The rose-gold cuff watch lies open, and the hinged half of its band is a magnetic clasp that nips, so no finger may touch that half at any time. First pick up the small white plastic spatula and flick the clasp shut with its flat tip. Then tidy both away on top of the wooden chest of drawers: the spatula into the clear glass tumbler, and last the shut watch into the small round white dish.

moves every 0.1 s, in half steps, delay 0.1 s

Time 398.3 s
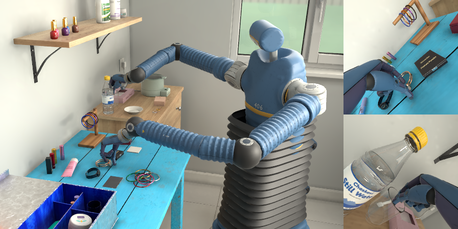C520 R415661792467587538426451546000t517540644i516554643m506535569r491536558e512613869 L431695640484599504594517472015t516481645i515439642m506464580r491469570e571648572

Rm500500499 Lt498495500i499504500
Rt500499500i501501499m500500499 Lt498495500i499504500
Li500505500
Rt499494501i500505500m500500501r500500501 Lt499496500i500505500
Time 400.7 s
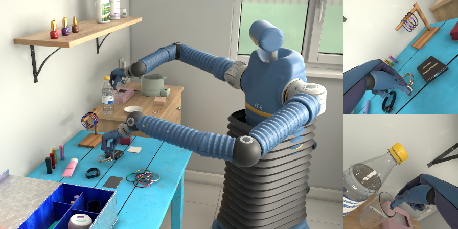C520 R417650791467587538426451546000t517530644i515556642m506534579r491532570e512611870 L432687643483598505594518471000t517472645i516452642m506463574r491465558e570645572

R554422474498494500500t499488499i500508500 L519440584500504502500
R572424469498492500500t498485499i500510500m500500502 L520444588500502502500i502513494m500500496
R586432469498490500500t499487499i500510500 L520444588500502502500
R592438468498488502500 L520448590502504502500e467478532
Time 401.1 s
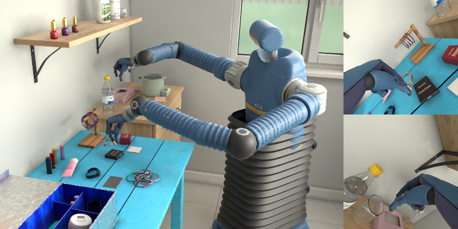C520 R428634786465587535424452543011t517523644i515564642m506534580r491532570e514610871 L435675660482598506593519469000t516472645i515452642m506463573r491464558e566639576

R594444469498486502500m500501501 L520454592502504502500e466478536
R596444469498486500500 L521460594501504504500m500500496e465484541
R592436468496486501500 L523464597501504504500e465490543
R586428469496482501500 L523472597e464496547
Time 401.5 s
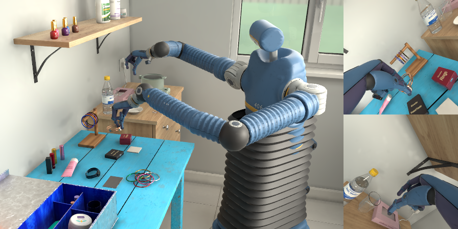C520 R447622779460587530421451536022t517516644i515571642m506534581r491532570e516610872 L439665680480598507592521467000t516472645i515452642m506463571r491464558e559634583

R576418472496478501500 L522476600502504502500e460492552
R565408474496476501500t499496499 L522478600503504504500
R553402478494476501500 L522484600
R539394481494474501500t498496499m500500499 L522484602500504502500
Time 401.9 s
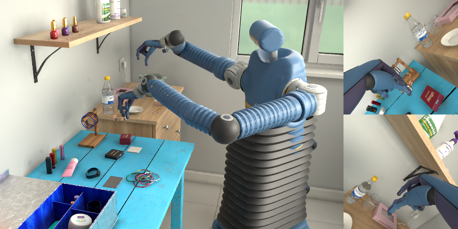C520 R462606773455587521417451525022t517515644i515571642m506534582r491532570e518607873 L443661701479597509591523465000t516472645i515452642m506462570r491464558e552632592

R530394485494474503500t498497500m501500499 L522486602500504502500
R524398488494476503500 L524488601503504504500e465496565
R518414489494478501500 L524494601e466472563
R513436492496484501500 L524500599501502504500e468430562
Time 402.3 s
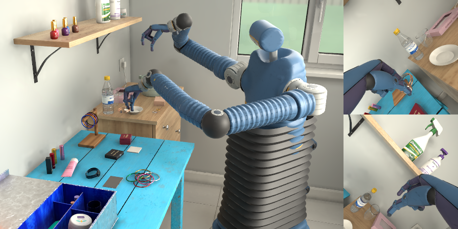C520 R469584769451587509414451511024t516513644i515571642m506534581r491532570e520600873 L447659723477597510589525463000t516472645i515452642m506462570r491464558e545632604

R508462497498490500500 L521508598501504504500e469430568
R506482497 L521510598e470468574
L523518593502502502500e471506576
L519524586502502502500e474522572
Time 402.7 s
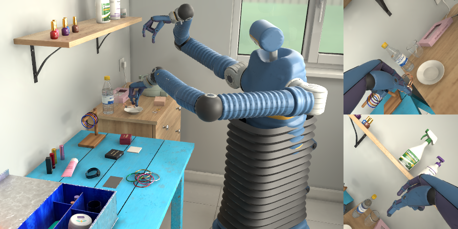C520 R470576767451587503413451505024t516513645i515571642m506534581r491532570e521598873 L452661745476596511588527461000t516472645i515452642m506462570r491464558e539620618

L516520568
R504494499 L513514551500502502500
L509506529500502502500
L506500511
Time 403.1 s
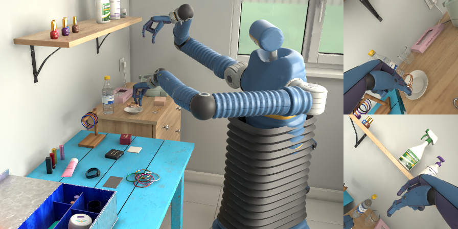C520 R470576767451587503413451505024t516513645i515571642m506534581r491532570e521598873 L454666760475596512587527460000t516472645i515452642m506462570r491464558e535623629

R504496497
hold
hold
L500502502
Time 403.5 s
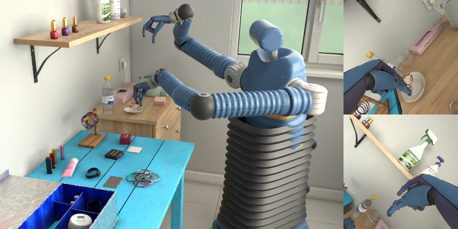C520 R470576767451587503413451505024t516513645i515571642m506534581r491532570e521597873 L455666762475596512587528460000t516472645i515452642m506462570r491464558e535624630

L500510502
R504496499 L498516502
R504496499 L498518502
L499518504
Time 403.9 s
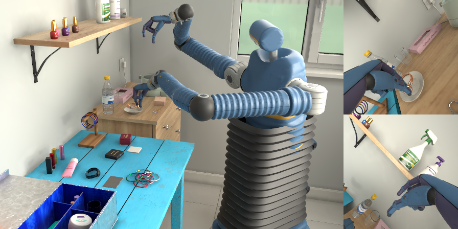C520 R470576767451587503413451505024t516513645i515571642m506534581r491532570e521598873 L454669762475596512587528460000t516472645i515452642m506462570r491464558e534625631

L499518504e495510517
L498514502
L500510502
hold
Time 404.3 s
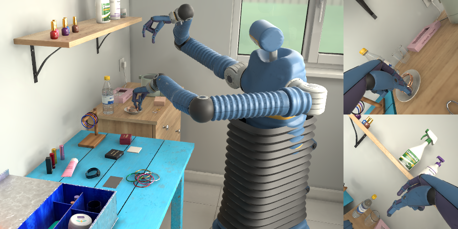C520 R470576767451587503413451505024t516513645i515571642m506534581r491532570e521598873 L453673763475596512587528460000t516472645i515452642m506462570r491464558e534627632

L502498500
hold
hold
L502500500t500489499i502509496
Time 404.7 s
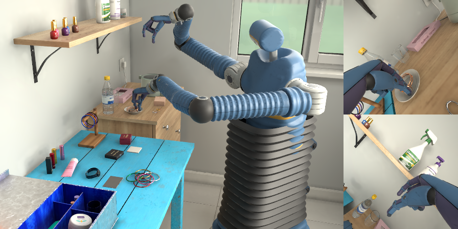C520 R470576767451587503413451505024t516513645i515571642m506534581r491532570e521598873 L453674764475596512587528460000t516472645i515452642m506462570r491464558e534628632

L502500500498498500500t500496500i501503499m500500499
L502498500t500501500i499500500m500500499
L502492500i499500500m500501500
Rt499499499m500501500 L502478500t500502500i500500499m500501500
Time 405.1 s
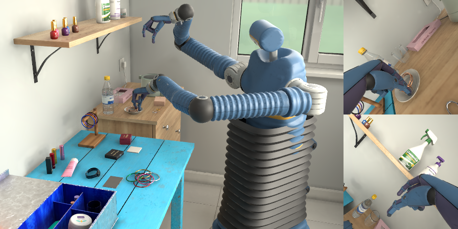C520 R470576767451587503413451505024t516513645i515571642m506534581r491532570e521598873 L453674764475596511587528460001t516472645i515451643m506462570r491464558e534628633

L504460499t499499500i500501499
L511436496t499501500i500499499m500500499e502466498
Rm500500499 L523420490t499504500i500495500m500500499r500500501e503456493
L540412483t499509500i500487500m500500502r500502505e508454478
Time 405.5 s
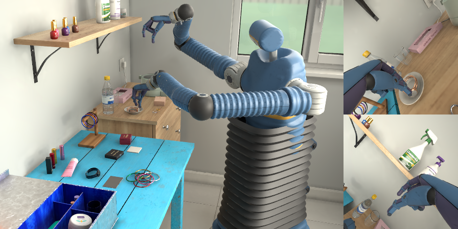C520 R470576767451587503413451505023t517515644i515571642m506534581r491532570e521598873 L454667763475596511587528460001t517473645i515451642m506463571r491464558e534623632

Rt498497500 L553416476t499512500i500485501r500502506e513432471
L554420474t499514499i500486500m501503506r500502506e517410473
L551428477t499511499i500490500m501501504r500502506e518420476
L540444483t499506499i500494500r500502506e516434487
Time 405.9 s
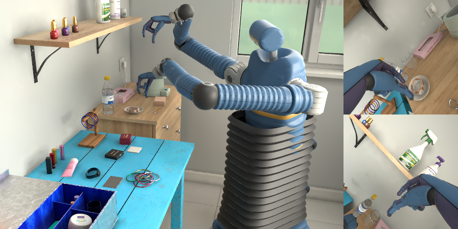C520 R470576767451587503413451505024t516513644i515571642m506534581r491532570e521598873 L463650759474596511587528460021t516485645i515435642m506464573r491466564e537608625

Re501512504 L527462489t498501500m500500503r500502505e515436495
L513476496t498499500m500500503e509454505
Re494520501 L508494499t499498500
Lt499498500m500500503
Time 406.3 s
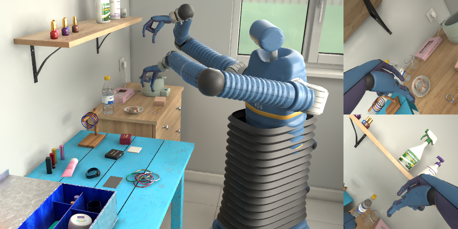C520 R470576767451587503413451505025t516513644i515571642m506534581r491532570e521598873 L469642757475596511587528460028t516490644i515429642m507464576r491468570e541595622

hold
hold
L504494499
hold
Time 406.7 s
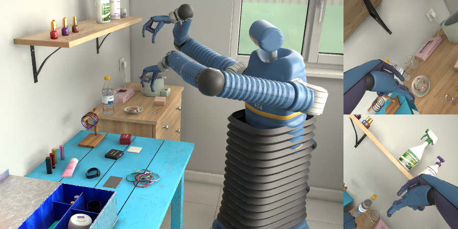C520 R470576767451587503413451505025t516513644i515571642m506534581r491532570e520598873 L469642756475596511588527460027t516489644i515429642m506464577r491468570e541595622

hold
hold
hold
hold
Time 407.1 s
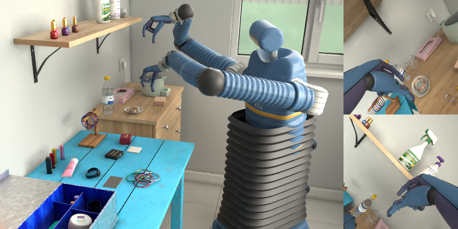C520 R470576767451587503413451505025t516513644i515571642m506534581r491532570e520598873 L469641756475596511587527460027t516489644i515429642m506464577r491468570e541595622

hold
hold
hold
hold
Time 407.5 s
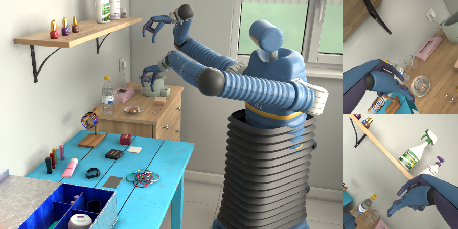C520 R470576767451587503413451505025t516513644i515571642m506534581r491532570e520598873 L469641756475596511587527460027t516489644i515429642m506464577r491468570e541595622

done
